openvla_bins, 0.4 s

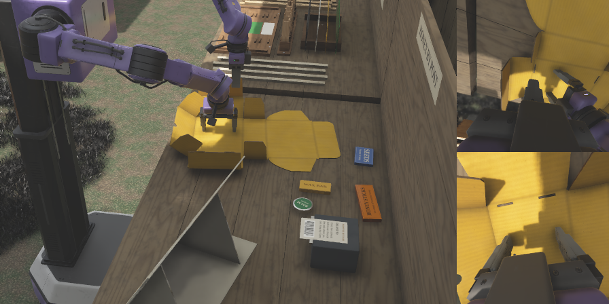R -31 -85 1883, 1 59 81, 100 2 -2, 91. L 25 -230 1888, -2 83 56, -3 56 -83, 0. Base. Camera 1011, 0 -83 -56

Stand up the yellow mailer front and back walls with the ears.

128 128 128 128 128 128 245 193 140 135 128 128 128 0 128 128 128
